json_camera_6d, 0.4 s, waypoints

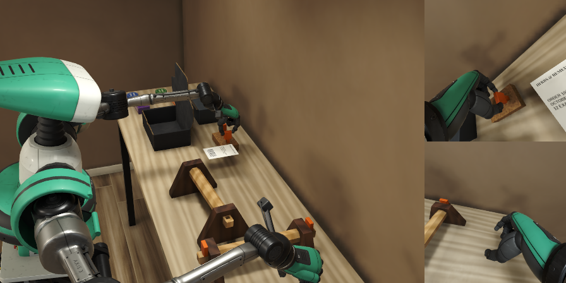R 198 302 1129, -3 61 79, 100 -3 6, 34, tips 16 13 125, 15 80 125, 6 44 75, -10 40 66, -21 39 60. L 62 -40 1919, -8 74 67, -94 18 -30, 15, tips 15 -25 124, 15 -67 125, 6 -44 74, -10 -40 66, -22 -39 60. Base. Camera 1022, 0 -86 -51
{"right": {"position": [0.198, 0.302, 1.129], "rotation": [-0.064, -0.793, 0.605, 0.997, -0.032, 0.065], "gripper": 0.034, "thumb": [0.016, 0.013, 0.125], "index": [0.015, 0.080, 0.125], "middle": [0.006, 0.044, 0.075], "ring": [-0.010, 0.040, 0.066], "little": [-0.021, 0.039, 0.060]}, "left": {"position": [0.062, -0.040, 1.919], "rotation": [0.342, 0.648, -0.680, -0.937, 0.177, -0.302], "gripper": 0.015, "thumb": [0.015, -0.025, 0.124], "index": [0.015, -0.067, 0.125], "middle": [0.006, -0.044, 0.074], "ring": [-0.010, -0.040, 0.066], "little": [-0.022, -0.039, 0.060]}, "base": [0.000, 0.000, 0.000]}

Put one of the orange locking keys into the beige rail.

{"right": {"position": [0.198, 0.302, 1.129], "rotation": [-0.064, -0.793, 0.605, 0.997, -0.032, 0.065], "gripper": 0.034, "thumb": [0.015, 0.013, 0.125], "index": [0.015, 0.081, 0.126], "middle": [0.006, 0.044, 0.075], "ring": [-0.010, 0.040, 0.066], "little": [-0.021, 0.039, 0.060]}, "left": {"position": [0.062, -0.048, 1.913], "rotation": [0.342, 0.648, -0.680, -0.937, 0.176, -0.302], "gripper": 0.000, "thumb": [0.018, -0.056, 0.113], "index": [0.020, -0.038, 0.114], "middle": [0.006, -0.044, 0.069], "ring": [-0.010, -0.040, 0.062], "little": [-0.021, -0.040, 0.055]}, "base": [0.000, 0.000, 0.000]}
